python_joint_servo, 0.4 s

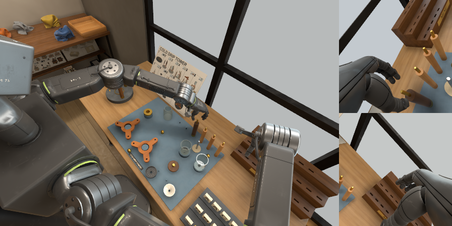R joints 132 80 -120 98 -93 65 -162, 519 -443 335, 0 0 -100, 100 0 0, 81, tips 13 -10 103, 18 89 104, 3 90 105, -11 90 102, -24 88 86. L joints 93 -12 -108 53 83 -45 35, 592 -193 187, 0 1 -100, -79 62 0, 38, tips 13 -14 105, 20 -65 106, 5 -65 106, -9 -34 55, -18 -33 50. Torso joints 755. Base. Camera 126 -377 820, 48 39 -78, 65 -76 3
right.servo_j([2.308, 1.398, -2.095, 1.712, -1.621, 1.139, -2.820])
right.gripper.move(0.081)
right.move_thumb(0.013, -0.010, 0.103)
right.move_index(0.018, 0.089, 0.104)
right.move_middle(0.003, 0.090, 0.105)
right.move_ring(-0.011, 0.090, 0.102)
right.move_little(-0.024, 0.088, 0.086)
left.servo_j([1.627, -0.212, -1.878, 0.919, 1.441, -0.792, 0.618])
left.gripper.move(0.038)
left.move_thumb(0.013, -0.014, 0.105)
left.move_index(0.020, -0.065, 0.106)
left.move_middle(0.005, -0.065, 0.106)
left.move_ring(-0.009, -0.034, 0.055)
left.move_little(-0.018, -0.033, 0.050)
torso.move(0.755)
base.move(0.000, 0.000, 0.000)

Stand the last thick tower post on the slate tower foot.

right.servo_j([2.285, 1.400, -2.069, 1.712, -1.625, 1.143, -2.821])
left.servo_j([1.463, -0.227, -1.786, 0.833, 1.270, -0.791, 0.584])
left.move_little(-0.017, -0.033, 0.049)
